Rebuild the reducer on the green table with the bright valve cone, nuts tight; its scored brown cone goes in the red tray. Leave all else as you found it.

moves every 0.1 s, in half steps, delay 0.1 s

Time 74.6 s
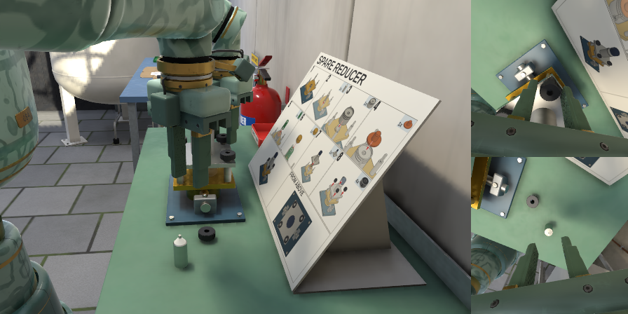C523 R484559369500600500574500433035e456498302 L494567430500600501576500435035e449499485

L498500501500610500500
L498500501500624500500
L500500500500626500500
L500500500500626500500
L500498500500624500500
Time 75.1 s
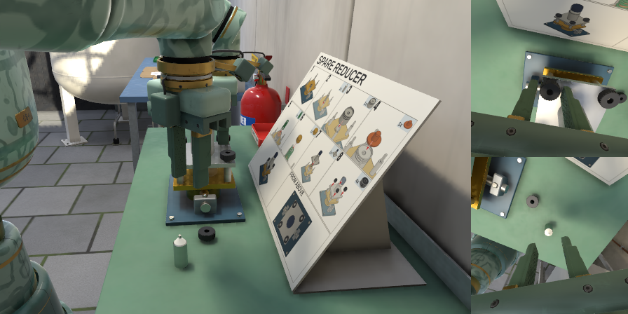C523 R484559369500600500574500433035e456498302 L493567430500600500496500400035e448502486

L498498501502624499500
L498500501502626499500
L498500501500626500500
L500500500500624500500
L500500500502624499500
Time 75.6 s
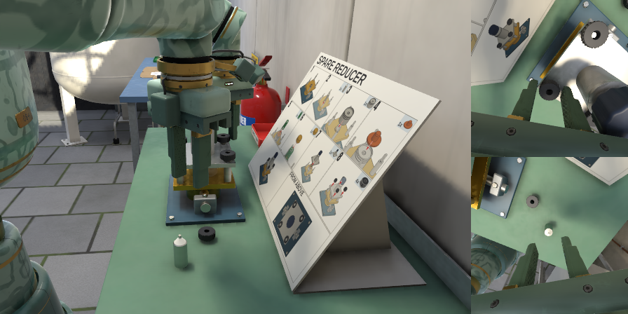C523 R484559369500600500574500433035e456498302 L493567430500600500408500461035e447506485

L497500499502626499500
L498498501500626500500
L500498500500624500500
L500500500500624500500
L499500498500626500500
